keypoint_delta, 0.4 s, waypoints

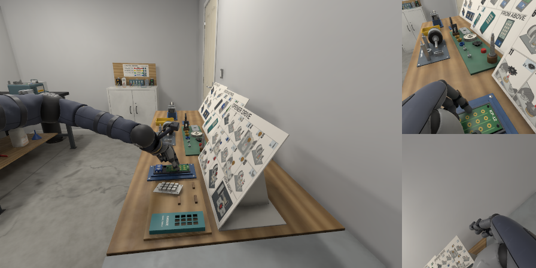R -200 62 -64, 13 -6 99, 99 -4 -13, 96, tips 15 -12 123, 21 106 124, 4 106 125, -13 107 122, -28 104 102. L -87 376 685, 47 88 7, 14 1 -99, 19, tips 15 -23 124, 15 -69 126, 7 -45 65, -10 -42 57, -22 -41 52. Camera 409, 1 34 94, 100 -2 0

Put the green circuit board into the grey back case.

R500500500 L500500500501499493499499507t500506500i500493500m500501506r500501504l501503504
